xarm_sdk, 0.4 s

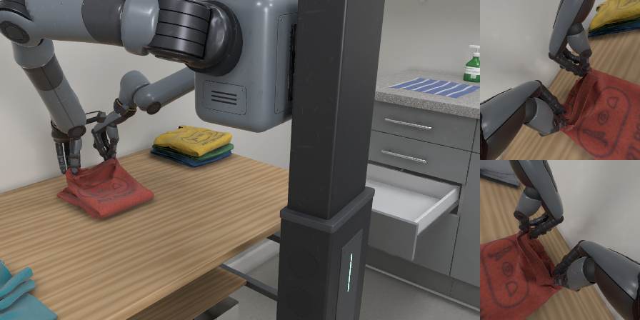R 604 -71 883, -8 -5 -100, 93 36 -9, 0, tips 15 43 124, 24 56 126, 6 60 124, -13 49 121. L 608 50 877, -8 5 -100, -82 56 9, 0, tips 14 -39 123, 24 -52 125, 6 -54 125, -13 -47 121. Base. Camera -498 900 1394, 52 -78 -34, -83 -56 2
right.set_servo_cartesian([603.5, -70.9, 882.6, -174.8, 0.8, 111.5])
right.set_gripper_position(0)
right.move_thumb(14.9, 43.2, 123.6)
right.move_index(24.2, 55.6, 126.3)
right.move_middle(5.6, 59.5, 124.1)
right.move_ring(-12.8, 49.3, 121.3)
left.set_servo_cartesian([608.3, 50.5, 877.0, 174.9, -0.2, -124.2])
left.set_gripper_position(0)
left.move_thumb(14.4, -39.0, 123.0)
left.move_index(23.9, -52.1, 125.3)
left.move_middle(5.6, -54.0, 125.3)
left.move_ring(-12.6, -47.5, 120.6)
base.move(0.0, 0.0, 0.0)

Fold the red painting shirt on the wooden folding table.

right.set_servo_cartesian([605.5, -71.3, 877.6, -173.7, 0.9, 111.5])
right.move_thumb(23.8, 84.0, 99.1)
right.move_index(21.2, 25.9, 111.4)
right.move_middle(5.6, 48.3, 118.8)
right.move_ring(-12.6, 50.0, 121.3)
left.set_servo_cartesian([610.0, 50.8, 871.9, 173.9, -0.4, -124.2])
left.move_thumb(22.7, -77.8, 101.0)
left.move_index(21.9, -25.4, 111.4)
left.move_middle(5.6, -39.3, 117.0)
left.move_ring(-12.1, -47.4, 120.5)
